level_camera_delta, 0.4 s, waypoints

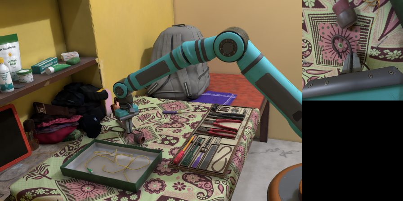R -169 694 1400, 0 100 0, -81 0 -59, 6. Base. Camera 725, -3 36 93, 100 8 0

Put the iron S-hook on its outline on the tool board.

R505442497500498501494 B500500500
